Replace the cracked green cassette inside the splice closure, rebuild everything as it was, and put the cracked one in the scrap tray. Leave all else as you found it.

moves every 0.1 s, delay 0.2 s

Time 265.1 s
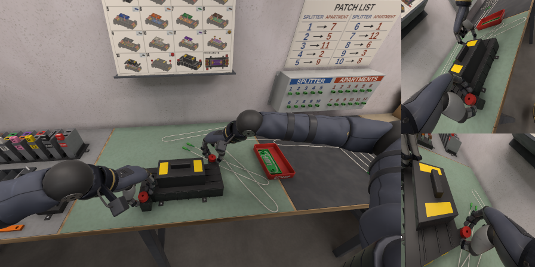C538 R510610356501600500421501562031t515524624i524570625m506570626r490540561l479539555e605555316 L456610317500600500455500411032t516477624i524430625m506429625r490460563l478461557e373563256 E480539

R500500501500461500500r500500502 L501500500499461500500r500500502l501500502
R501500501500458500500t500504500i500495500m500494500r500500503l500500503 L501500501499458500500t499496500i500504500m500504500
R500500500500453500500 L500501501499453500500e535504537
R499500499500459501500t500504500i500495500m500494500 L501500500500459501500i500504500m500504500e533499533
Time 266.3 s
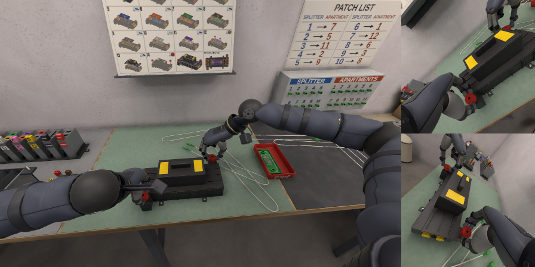C538 R511610357501600500404501528020t515530624i524565625m507565626r490540564l479539558e605557316 L456610317499600500491500400020t516470624i524434625m506435625r490459564l479461558e378564264 E480539

R501499499501538500500t501513496i499494499m499491497r500500497 L500500500500538499500m500508497l501499498
R500499500500540500500m500490497r500500497l500500498 L500500500500540499500t501486496i499509497m500507498r499500497l500500498
R500499500500541500500t501514496i498493498m500489496r500500497l500500498 L500499500500541500500t501488497i499508498m500506498l500500498
R500499500500541500500t501513496m500490496l500500498 L500499500501541500500t501486496i499509498m500507498r500500497l500500498
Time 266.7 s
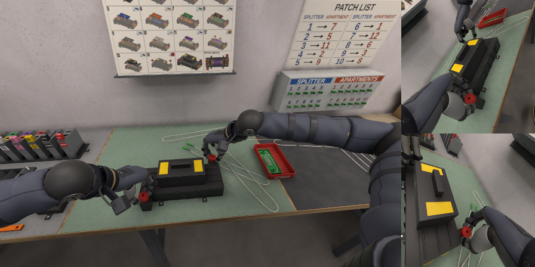C538 R511610356500600500429500571020t515530624i524565626m506565626r490540561l479540555e606556315 L456610318500600499444500417020t515470624i523435625m506436625r491459561l480460555e373562257 E480539

R500499500500541500500r500501497l500501498 L500500500501541500500t501484495i499510497m500508497r500499497l500499498
R500499500500542500500t501512497i499495499m499491497l500501498e467500522 L500500500500542500500m500507497l500499498
R500499500500546500500 L500500500500546500500t500485496i499509498m500506498
R500499500500545499500t500509498i500496499m500494498 L500499500500545500500t500489497i499506498m500505498
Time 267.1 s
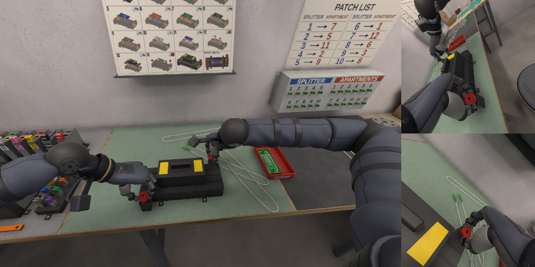C538 R510609357500600500492500600020t516529624i524564625m506564626r490541557l479541552e593557324 L455609318500600500404500473020t515470624i524436625m506436625r490459557l479460552e375562259 E480539

R500499500500529499500t500503499i500499499m500498499l500500501 L501499500500529500500t500497500i500502500m500501500
R501499500500512499500t500500499i500501500m501501500r500500501 L501500499500512500500t500501500i500499500m500499500r500500501l500500501
R501499499500503500500t501499500i500503500m500503500 Lt500502500i500498500m500498500
Rt501498500i500504500m500504500 Lt500503500i500497500m500496500
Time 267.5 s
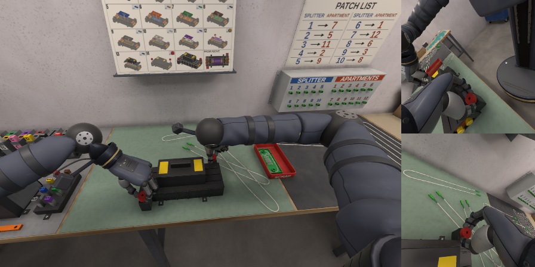C539 R510609356500600500535500594021t515528624i524564625m506565626r490541557l478541552e583558330 L456609318500600500401500516021t516471624i524435626m506436625r490459557l479460552e380564266 E480539

Rt500496500i500505500m500505500 L500500500t500503500i500496500m500496500
Rm500504499r500500502l500500502
Rl501497503 Lm500498500r500501502l500500501
R500500500500495500500r500499506l501498504 L500500500500495500500l500500503
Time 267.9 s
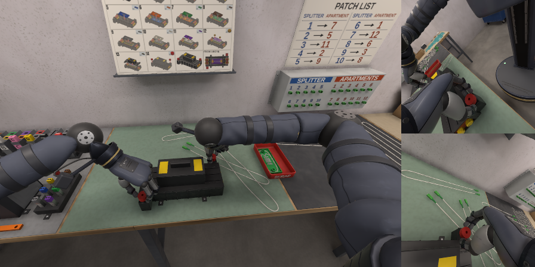C538 R510609357500600500536500593031t515524624i524570625m507570626r490541558l478541553e582558330 L456609318500600500402500518029t516475624i524431626m506431625r490459558l478459553e380565267 E480539

R501500500500477500500 L500500500500476500500m500499500l500500503
R501500500500459500500l500500502e538494481 L500500499500459500500t500501500r500499504l500500503
R501500498500454500500r500500502l500500502 L500499498500455500500r500500504
R501499498500456500500r500500502 L501499498500456500500l500500502
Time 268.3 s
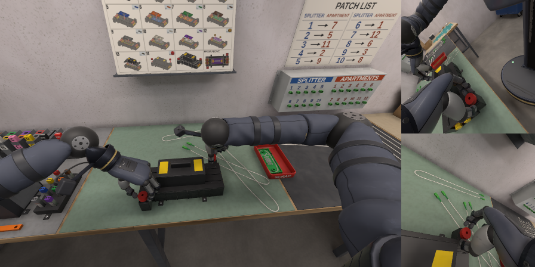C539 R510609356500600500513500599032t515523624i524570625m507571625r491540564l479539557e586558328 L456609318500600500400500493031t516476624i524430626m506430625r490460560l478460556e378564264 E480539

R501501500500457501500l500500502 L501501499500458500500r500500502e492499487
R501501501500458501500 L500500500500459500500r500500502e497511493
R501501501500459501500e517492486 L498500503500458500500r500500502l501501502
R500500502499461501500 L499500504500459500500m498499500e508511510
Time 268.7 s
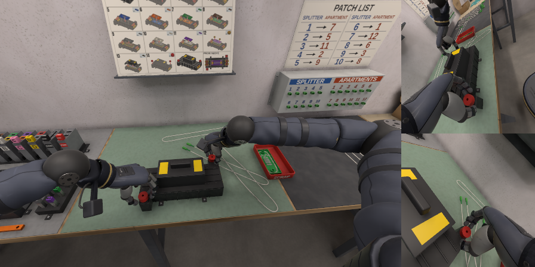C538 R510610357501600500443500582032t515523624i524570625m507571625r491540566l479539559e603557318 L456610317500600500429500429031t515476624i524430626m507430626r490460564l478460558e372564256 E480539

R500499502500462501500 L501500502500461500500m500499500l501501501
R501500500500462501500 L501500500500461500500
R501500500500461500500 L500500499499461500500
R499500501500460500500t500503500i500496500m500497500 L500500500499460500500t500497500i500504500m500503500
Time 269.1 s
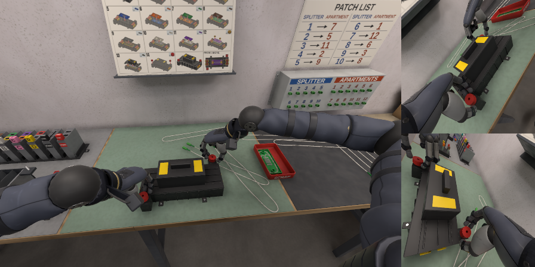C538 R511610357500600500410500543032t515523624i524570625m507571625r491540566l479539559e605555315 L456610318500600500475500403032t515476624i524430626m506429625r490460566l479461559e375567259 E480539

R499500501500456500500t500504500i500495500m500495500 L500501501499456501500t500495500i500506500m500505500e531504536
R500500500500454500500t500504500i500495500 L501501500499454501500i500506500m500505500e534489539
R500499500500467501500t500504500i499500500m500495500 L501500500500467501500t499496500i500504500m500505500e525484528
Rt500503500m500501500 Lt499499500i499502500m500501500
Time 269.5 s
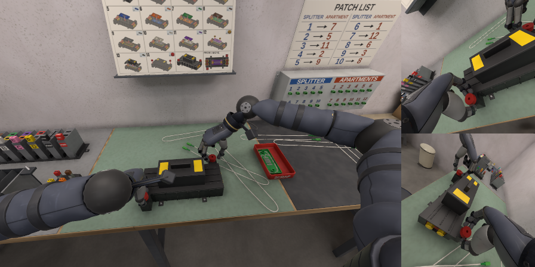C538 R511610357501600500402501482027t515526624i524568626m507568625r491540566l479539559e600557320 L456610318501600500537500407025t516473624i524434626m506432625r490460566l479461559e385570271 E480539

R501500498500515499500t500503500m500501500 L499500498499515501500t501494499i499504499m500503499r500500499
R501500499500538499500i500496499m500498499 L499500498499538500500t502488497i499506498m500505498r500500497l500500497
R500499499501545500500t500508498i500493498m499493498r499501498l500501499 L499500498500545500500t502486496i499508497m499507497
R500499499501542500500t501514496i499489498m499489497r500500497l501500497 L499500499500543500500t500485495i499509497m499507497r500500497l501500497e471490467
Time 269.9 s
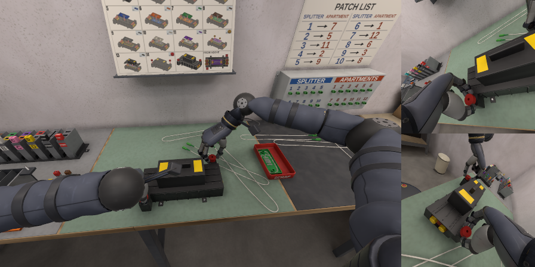C539 R511610357501600499402501480024t515530624i523568626m507569626r491540566l479539559e597558322 L456610318500600500539500408022t516471624i524436626m506434625r490460565l479461559e389566276 E480539

R500500500500540501500t502516495i499490498l501501497 L500499500500541500500t500485495i498511497m500508497r500500497l501499498
R500499500500539501500t503516495i498490498m500491497r500500497 L500499500500539500500t499484495i498511497m500509497l501499498
R500499499500538500500i498490497m500491497r500500497l501500498 L499499500501539499500r500500497l500500498
R500500500500539500500l500500498 L499499500501539499500r500500497l500500498
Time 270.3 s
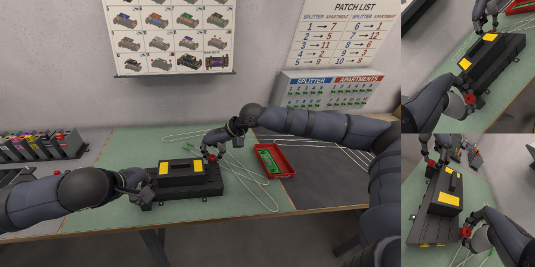C538 R510610357500600499409500542019t515531624i524566626m506565625r491540563l479540557e605556316 L456610318499600499477499403019t517470624i524436625m506435625r490460562l479460555e377562263 E480539

R500499500501540500500r500500497l500500498 L499499500500540499500
R500499500501541500500 L499499500500541500500r500499497l500499498
R500499500500541500500r500501497l500501498 L499499500501542500500
R500499500500541500500 L500499501500542499500e508513511
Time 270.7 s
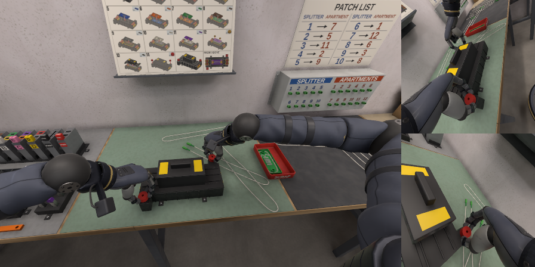C538 R510610356500600500448500585019t515531624i524566625m506564625r491540560l479540554e603556317 L456610317500600499427499432019t516470624i524437626m506435625r491460559l479460553e372560256 E480539

R500499500500544500500 L500499501500544500500r499499499l500499499
R500500501500548500500t501516495m500493497l500500499 L500499501500548500500t499485495m500508497
R500499501500538499500t501508498i499495499m500497499 L500499501500538499500t500493498i499505499m500504499
R500499500500519499500t500501500i500501500m500501500l500500501 L500499501500519499500t500501500i500499500m500499500r501501500l500501501
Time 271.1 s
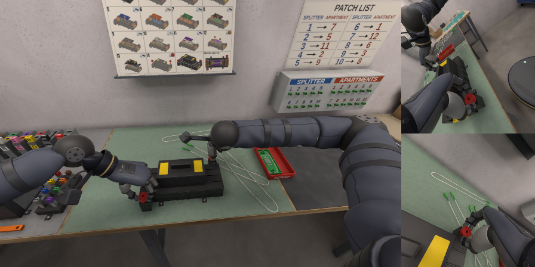C538 R510610356499600500510500599019t515531624i524565625m506564625r491541558l479541552e592558326 L456610318499600500400499491019t516470624i524437626m506435625r490459557l478459552e376564261 E480539

R501499500500493500500t501499500i500503500m500502500l500500501 L500499500500493500500t500501500i500498500m500498500
R501500500499467500500t501498500i500504500m500503500e530494486 L501500500500467501500t499503500i500497500m500497500
R501500500500455500500t501497500i500504500m500504500 L501500499500455501500t499503500i500497500m500496500
R501500499500455500500m500504500 L500499499500455500500t500505500i499495500r500501502l500500502
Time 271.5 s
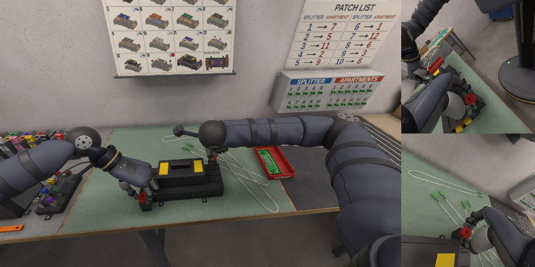C538 R510610357500600500522500598023t515528624i524567625m506566625r491541557l478541553e584560329 L456610318500600500400500503023t516472624i524434626m505433625r491459557l478459552e379566265 E480539

R501500499500456500500t500498500 L500500499500457499500t500504500r499499505
R501500500500457500500t500498500r500500502l500500501e528494480 L501500500500458499500t500502500i500498499r499500505l501501505e494499490
R501500500500458501500l500500503 L500499502501458500500t499501500m500499499l500500503
R501501502499460501500t499498500r500499506l500500503e515493488 L500500503500459500500m500498499r500500502l500500503
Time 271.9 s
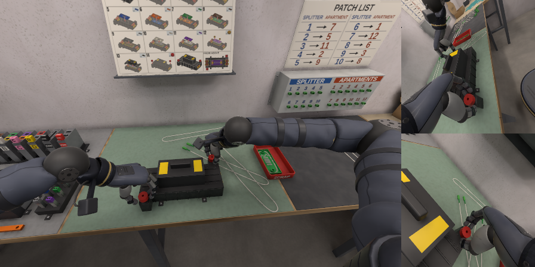C538 R510610357501600500456500590029t516526624i524570625m506570625r491541557l478541553e599558321 L456610317500600500420500440031t516476624i524429626m507431625r491460560l478459554e372563257 E480539

R501501502499461501500l500500503 L501501501499461500500m500499500r500500502l500500502
R500500501500462501500r499500503 L501500500500462500500r500500502
R500499500500462501500r499500503l501499503 L500499500500461500500r500500502
R500499500500461501500 L500500500500461500500m500501500r500500502l500500501
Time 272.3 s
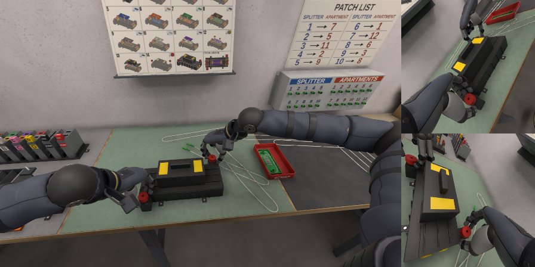C538 R510610357501600499413501549031t515524624i524570625m506570625r491540563l478541556e605555315 L456610317500600500468500405033t515477624i524430625m506429625r490460563l478460558e374564258 E480539

R500500501500458500500t500505500i500495500m500495500l501499502 L501501501499459500500t500496500i500504500m500505500r500500502l501501501
R500501501500454500500 L501500501499454500500e534504537
R500500500500459501500t500505500i500495500m500495500 L500500500499459501500t500496500m500505500e533499533
R500500500500476501500t500505500i500499500m500501500 L500500500500476501500t500496500i500504500m500505500
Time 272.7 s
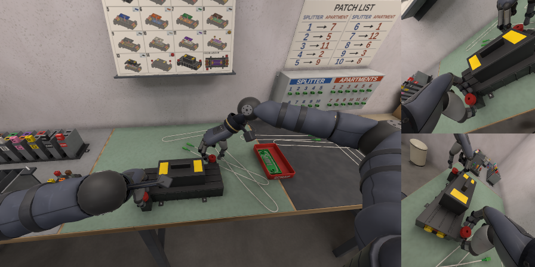C538 R511610357501600500400501490027t515526624i524568626m506568625r490540566l479539559e601557319 L456610318501600500528500404029t515475624i524432625m506432625r490460566l479461559e383568269 E480539

R500500499500501500500t500503499i500497499m500498499 L500500499500501501500
R501499498500528499500t501509497i499494498m500495498r500501498l500500498 L500500498499528501500t500501500i500501500m500501499
R501499498501543499500t502515495i499490497m500491497r500500497 L500500498499543500500t500494498i499501499m500503498r500500499e467489469
R500499498501544500500t503516495l501500497 L500500498500544500500t500487496i499504498m500506497r500500497l500500498
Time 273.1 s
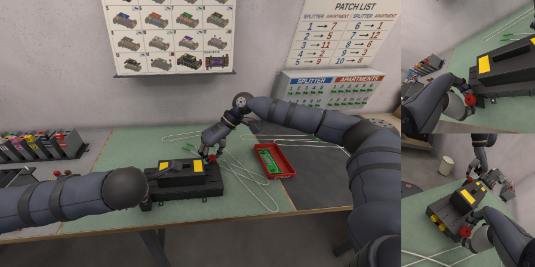C539 R510610357500600500402500480021t514530624i524566625m506566625r490540565l479539559e598559321 L456610318500600500539500408022t516472624i524436625m506435626r490460566l479461559e387567274 E480539

R500499499500541501500i498490498m500491497r500500497 L500499499501541500500t501482495i498507498m500508497
R500499499500540501500r500500497l501501498 L500499500500540499500i499508498r500500497l501500497
R500499499501539500500t504515495l500500498 L500499500500539499500m500509497r500500497e483491476
R500499499501538500500r500500497l500500498 L499499500500538499500t499490497i500505499m500506498l501499497
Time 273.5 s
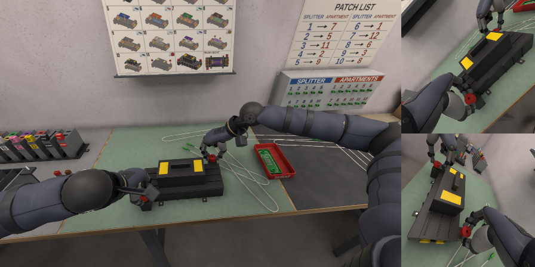C538 R511610357500600499409501542019t514531624i524566626m507565625r490540562l479540556e605556315 L456610317500600499476499403020t516470624i523435625m506435625r490460563l479461557e376564261 E480539

R500499499500539500500 L500499500500539500500t499488497i499506499m500507498r500500497
R499499499500540500500i499490497r500501497l500501498 L500499500501540500500t499489497i499505499r500500497l500500498
R499499499500541500500 L500499500501541499500t500487496i499506498l500500498
R499499500500541500500 L500500500500541499500t500484495i499507498m500508497r500499497l500500498
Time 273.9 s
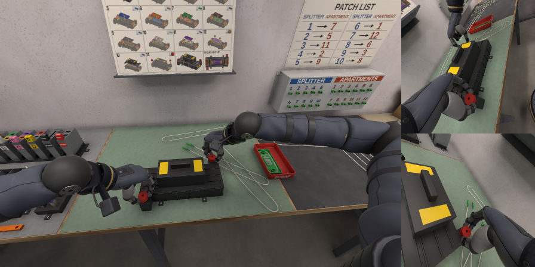C538 R510610357500600500448501585019t515531624i524566626m507564625r490540559l479540553e602557318 L456610317500600500426499432020t515471624i524436625m506436625r490460560l479460554e372561256 E480539

R499499500500542500500t502516495r500501499l500501498 L500500500500542500500
R499499500500546500500e459500524 L500499500500546500500l500499499
R499499500500545499500t502512497i499494498m499495498l500500499 L500499500500545500500t500489497i499505499m500506498
R499499500500529499500t501504499i500498499m500499499l500500501 L501499500500529500500t500497499i500501499m500502499r500500501
